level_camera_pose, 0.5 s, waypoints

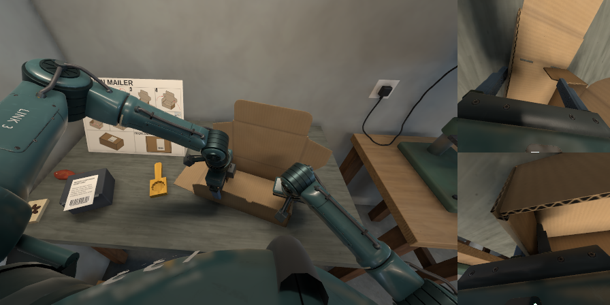R 208 552 329, 23 92 31, -92 10 38, 13. L -20 517 372, 6 98 21, 29 -22 93, 97. Base. Head 15 46. Camera 588, 0 72 70, 100 0 0
R552638332523592531408510538013 L495629343506598521529478593097 B500500500 E500500

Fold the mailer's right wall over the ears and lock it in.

R552645332524592530408512538012 L494632342504599516529483594095
